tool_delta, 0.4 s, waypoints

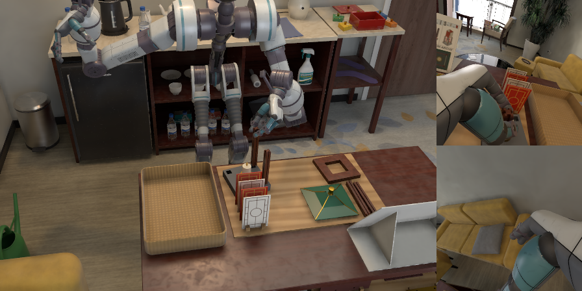R -557 759 1610, 45 58 -68, -89 29 -34, 119, tips 21 -14 152, 30 130 154, 6 130 155. L 160 1011 1417, -67 67 -32, -43 0 90, 5, tips 22 -41 152, 24 -76 154, 9 -56 79. Base. Camera 2015, 1 61 79, 100 -1 0

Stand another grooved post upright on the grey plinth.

R500500500500500500500t500500500 L489501511500501500495t501491497i502509497m500500500 B501500500
